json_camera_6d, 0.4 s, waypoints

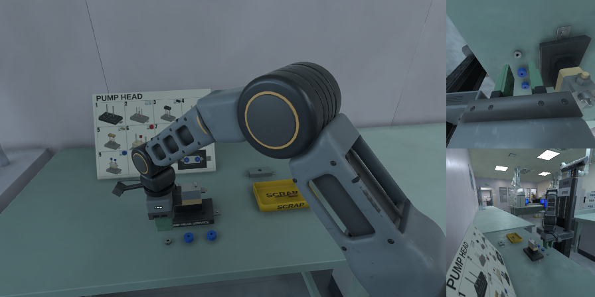R -144 180 643, 2 87 50, -10 -49 86, 30. Base. Camera 544, -2 -87 -49
{"arm": {"position": [-0.144, 0.180, 0.643], "rotation": [-0.995, 0.067, -0.080, -0.103, -0.492, 0.865], "gripper": 0.030}, "base": [0.000, 0.000, 0.000]}

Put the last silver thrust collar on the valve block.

{"arm": {"position": [-0.144, 0.236, 0.668], "rotation": [-0.995, 0.064, -0.081, -0.102, -0.491, 0.865], "gripper": 0.030}, "base": [0.000, 0.000, 0.000]}
